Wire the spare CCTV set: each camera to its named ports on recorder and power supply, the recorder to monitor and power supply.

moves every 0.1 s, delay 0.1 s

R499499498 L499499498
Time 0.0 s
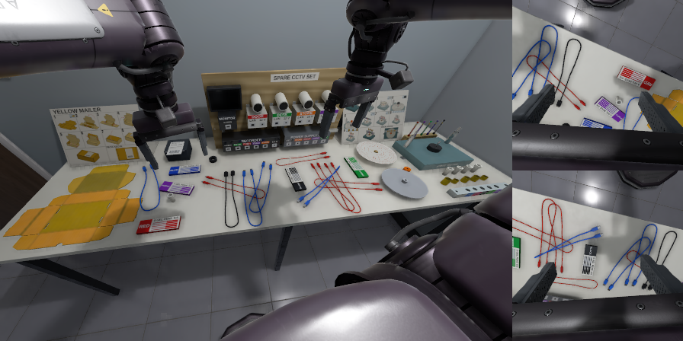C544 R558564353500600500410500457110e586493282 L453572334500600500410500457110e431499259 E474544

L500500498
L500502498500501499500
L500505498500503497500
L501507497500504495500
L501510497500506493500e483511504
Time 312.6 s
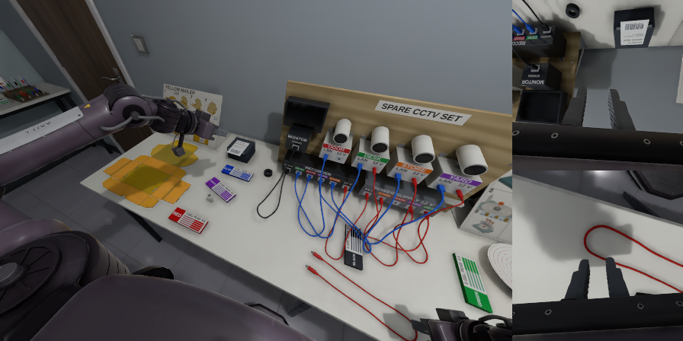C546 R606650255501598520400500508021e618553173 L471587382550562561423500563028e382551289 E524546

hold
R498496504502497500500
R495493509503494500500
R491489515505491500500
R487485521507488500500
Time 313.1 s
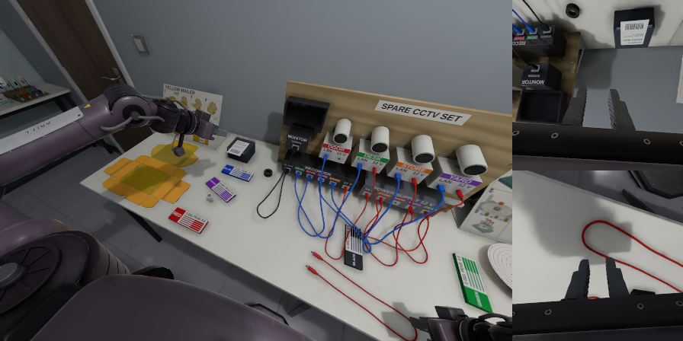C546 R604648258500597524400500501021e618553174 L471587382550562561423500563028e382551289 E524546

R484484525508486501500
R482485527509485501500
R478489528509485502500
R474492529509485502500
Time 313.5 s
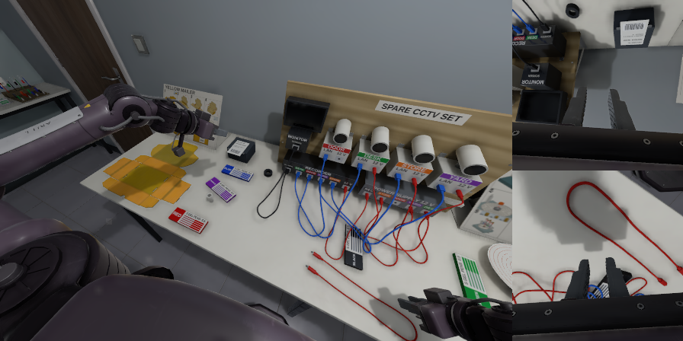C546 R597642269493593535402500480021e620553177 L471587382550562561423500563028e382551289 E524546

R471495529509485503500
R469497528509485504500
R467500526509485504500
R466502524509486504500e509503527
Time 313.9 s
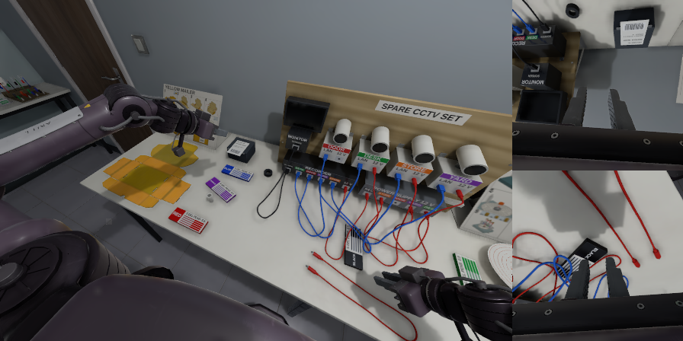C546 R586640281481588543408499460021e623554185 L471587382550562561423500563028e382551289 E524546

R466504523509486505500e508502529
R466506521509486506500e506504530
R468511518509486507500e505506529
R471515516508486507500e503510531
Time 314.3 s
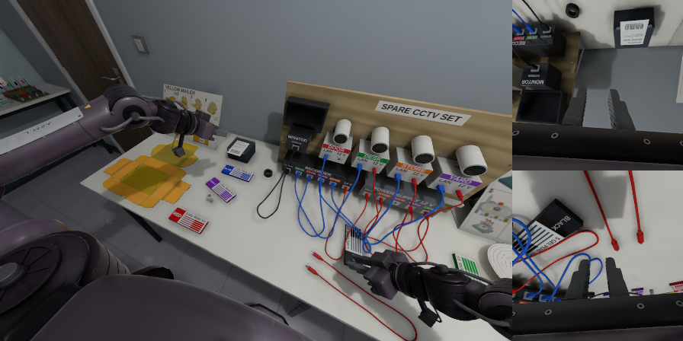C546 R570643292464580548420500441021e626556197 L471588382550562561423500563028e382551288 E524546

R474517513507487507500
R478517510507489507500
R484513507505492505500
R490508503503495503500
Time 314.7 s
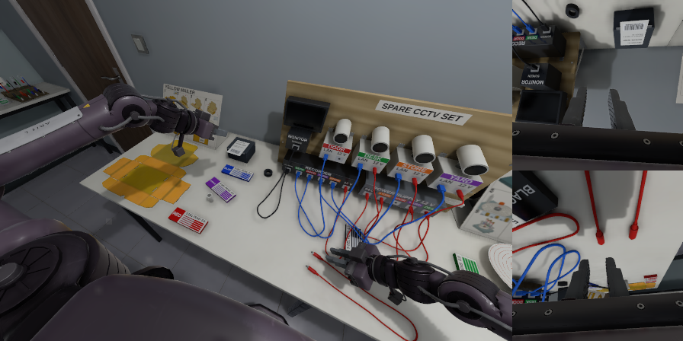C546 R558651299445569547434500425021e627562211 L471587382550562561423500563028e382551288 E524546

R495504500
R499501499
hold
hold
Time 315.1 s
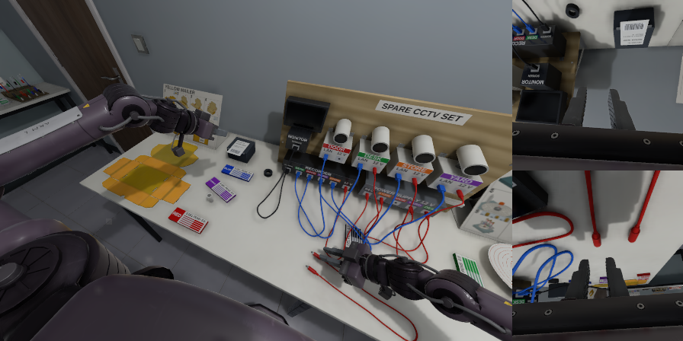C546 R556652300443567547436500423021e627563213 L471587382550562561423500563028e382551288 E524546

hold
hold
hold
R501499499
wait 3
R497506501499500499500
R494512503498501497500
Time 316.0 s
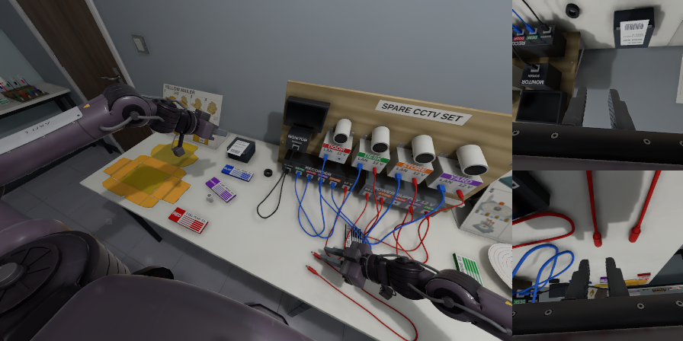C546 R556653300443568547436500423021e627563214 L471587382550562561423500563028e382551288 E524546

R494515503498502497500
R496515502498502498500
R498513501
R499510500
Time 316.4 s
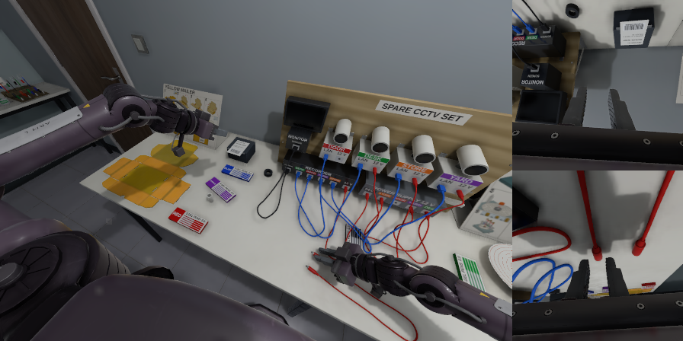C546 R554660302446571546435499424021e626566219 L471587382550562561423500563028e382551288 E524546

R499505499
R500502499
hold
R500499499500500500479
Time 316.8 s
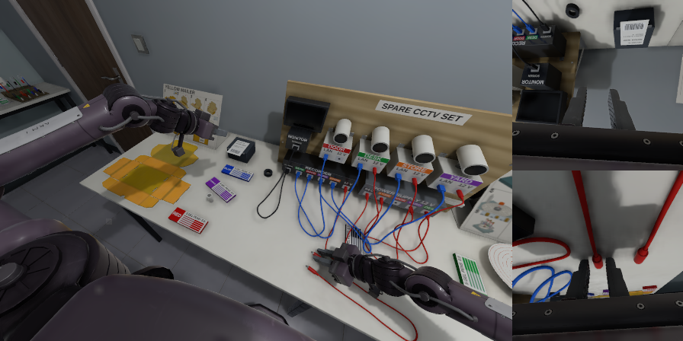C546 R553662302446571546435500424021e626567220 L471587382550562561423500563028e382551288 E524546

hold
R501499499
hold
hold
hold
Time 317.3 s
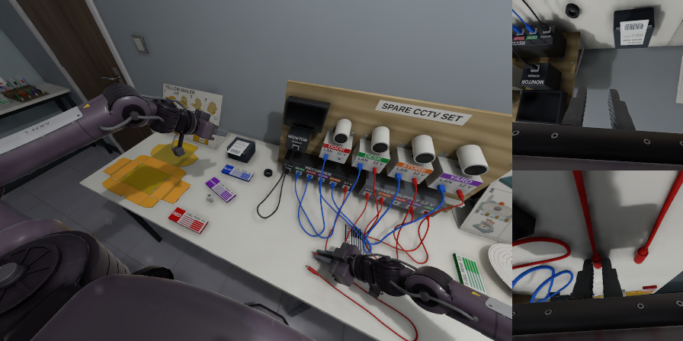C546 R553661302446571546435499424011e626567220 L471587382550562561423500563028e382551288 E524546

R500498499
R502491500
R505482502501502500500
R515473506501506500500e503487488
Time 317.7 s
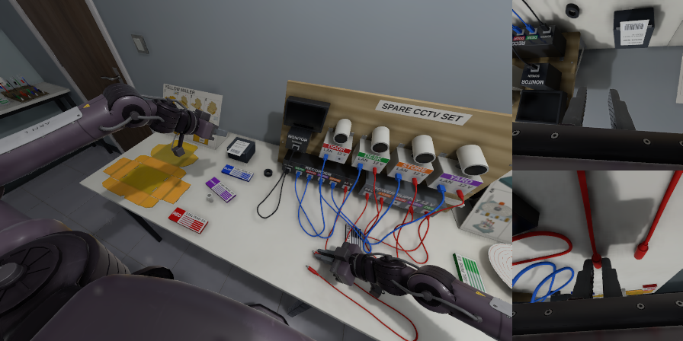C546 R554658302447571547434500425011e626565217 L471587382550562561423500563028e382551288 E524546

R526468510501511501500e504483481
R535470513501515501500
R540474515501517501500
R541475515501518501500
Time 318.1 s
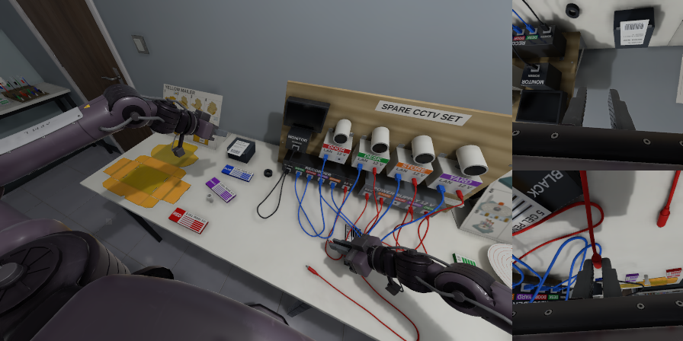C546 R569645308458570558419500441011e627560208 L471587382550562561423500563028e382551288 E524546

R540477512501518501500
R539478510501518501500
R537478508502518500500
R537479506501519500500
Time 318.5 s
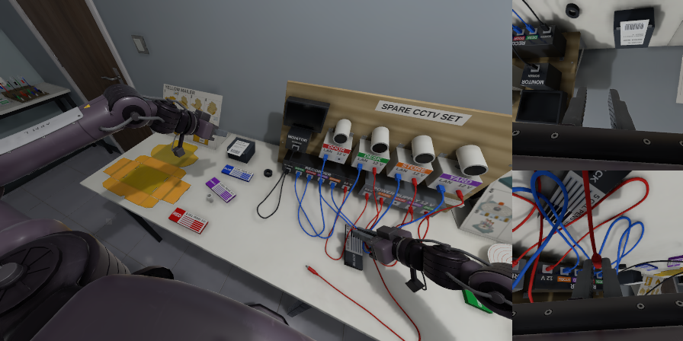C546 R587635313475568569406500466011e627557200 L471588382550562561423500563028e382551288 E524546

R539480504501519500500
R540481502501518500500
R540482501501518500500
R541483499501519500500
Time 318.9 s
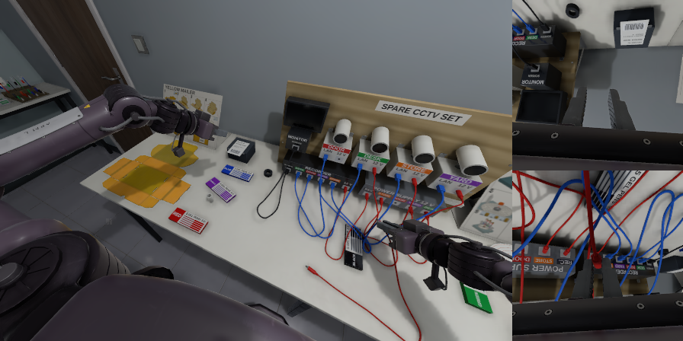C546 R604627315495567574400499494011e626555194 L471588382550562561423500563028e382551288 E524546

R542484497500518500500
R543485497500518500500
R543488499500518500500
R540495504500517499500
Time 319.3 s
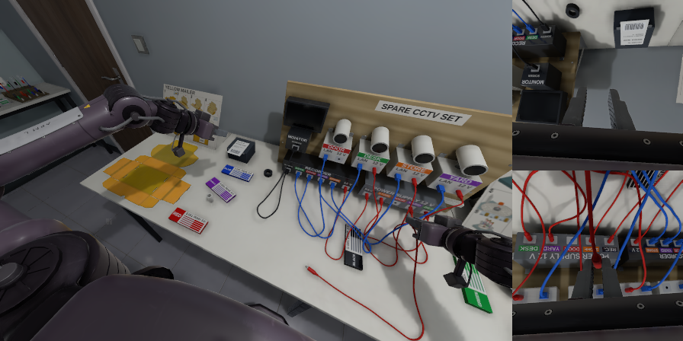C546 R624621314516567572402499522011e625554191 L471587382550562561423500563028e382551288 E524546

R536503511500516499500
R525517520500512500500e506502533
R515528528500507500500e505503543
R509535532500504499500
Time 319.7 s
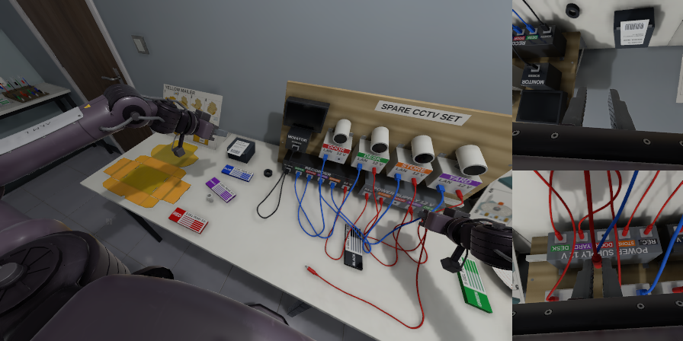C546 R636627323529567568408500540011e627555204 L470587382550562561423500563028e382551289 E524546

R505539532500502500500
R503539529500501500500
R503535525
R501527519
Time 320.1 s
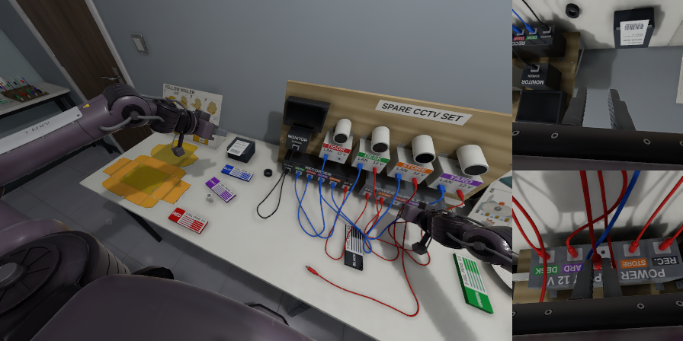C546 R639643336532567567409500542011e626561221 L470587382550562561423500563028e382551288 E524546

R499518512
R499510505
hold
hold
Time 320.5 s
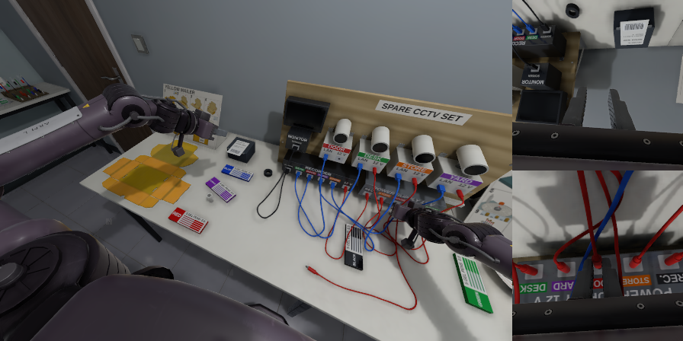C546 R639648340532567567409500542011e625564226 L470587382550562561423500563028e382551288 E524546

hold
hold
R500499500498500501500
R500498500496500502500
R500498501e498497510
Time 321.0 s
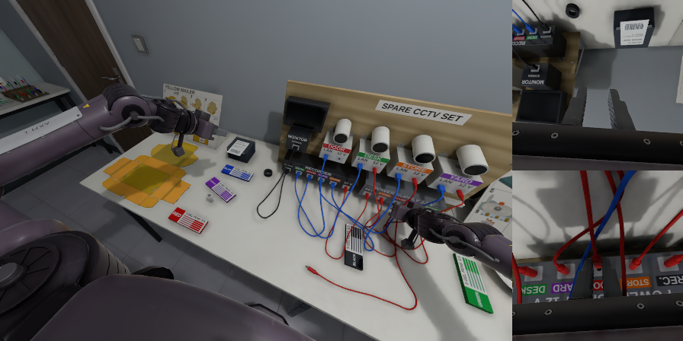C546 R639648340531569566409500542011e625563227 L470587382550562561423500563028e382551288 E524546

R501500502499500501500
R502499504
R503499504
R503500505
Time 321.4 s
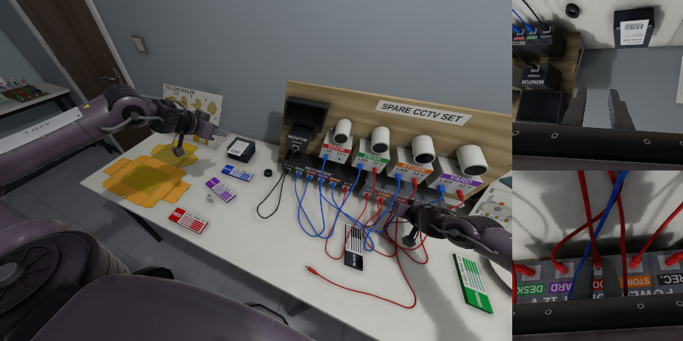C546 R639648341530570565409500542011e625563229 L470587382550562561423500563028e382551288 E524546

R503500507
R503499507501500500500
R504497507502500499500
R504496508
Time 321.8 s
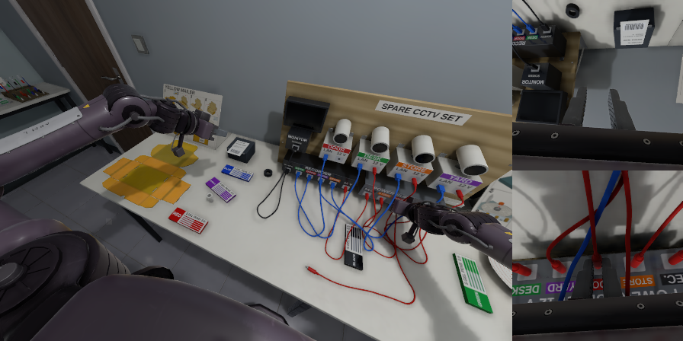C546 R640649344529570565409500542011e624564231 L470587382550562561423500563028e382551288 E524546

R505496509503500499500
R506495510504501499500
R506495511
hold
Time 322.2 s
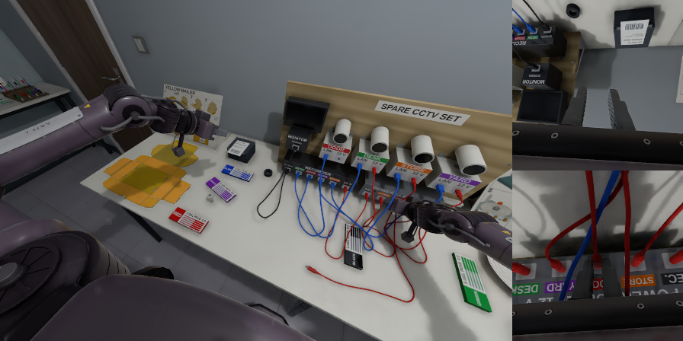C546 R641648345530570565409500542011e624564233 L471587383550562561423500563028e382551289 E524546

R504496508503500499500
hold
hold
R502498503502500499500
R501500500500500500514
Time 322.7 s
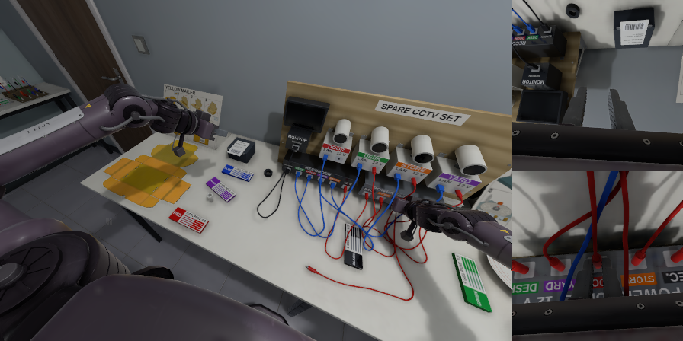C546 R641648346530570565409500542011e624564233 L471587383550562561423500563028e382551289 E524546

R500500499
hold
hold
hold
